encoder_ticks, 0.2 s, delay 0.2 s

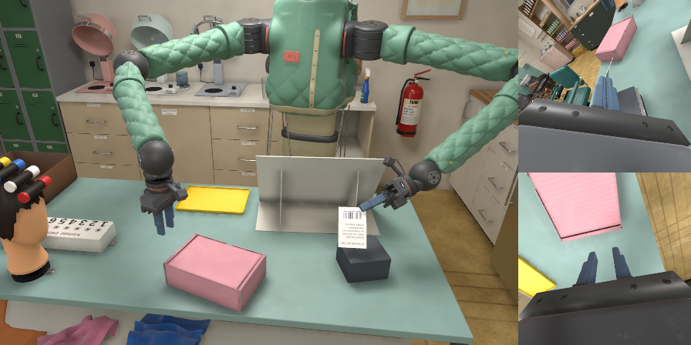R joints 84 34 -101 77 88 -75 -39, 923 -207 1044, 0 -1 -100, 99 -13 0, 28. L joints 80 73 -114 114 47 12 -29, 709 306 1072, 58 -75 -31, -64 -19 -74, 0. Torso joints 893. Base. Camera 1652 297 1638, -85 -27 -45, -30 95 0
3004,2432,903,2920,3046,1192,1608,28,2955,2878,753,3347,2577,2188,1718,0,893,0,0,2048

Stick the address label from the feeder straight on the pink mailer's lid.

3005,2434,903,2923,3046,1192,1610,28,3047,2766,660,3264,2460,2288,1864,0,894,0,0,2048
